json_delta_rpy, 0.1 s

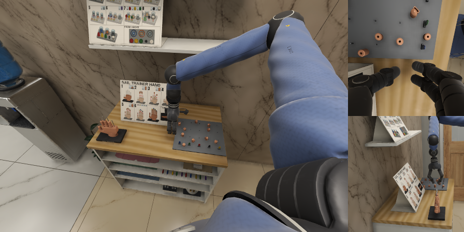R 646 -284 91, -6 4 -100, -81 58 7, 23, tips 0 -24 177, 15 22 178, -15 21 178. Head -26 43. Camera 131 -43 745, 65 -31 -69, -43 -90 0

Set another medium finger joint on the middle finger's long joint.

{"arm": {"position": {"x": -5.2, "y": -18.7, "z": -7.2}, "rotation": {"roll": 0.4, "pitch": -0.1, "yaw": 0.9}}}
